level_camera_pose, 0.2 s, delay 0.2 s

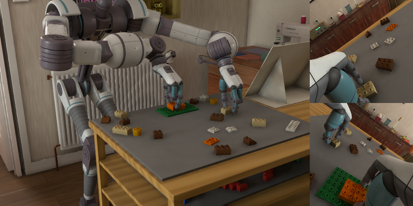R 65 502 1488, 1 100 0, 49 -1 -87, 25, tips 21 26 153, 23 87 155, 9 56 79. L 300 509 1449, -1 100 0, -44 0 90, 22, tips 22 -29 153, 22 -88 154, 8 -54 93. Base. Camera 546, -1 32 95, 100 2 0
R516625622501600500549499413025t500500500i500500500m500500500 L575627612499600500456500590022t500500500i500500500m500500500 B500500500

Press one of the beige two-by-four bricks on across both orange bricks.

R516629622500600500549500413011t503526494i504474493
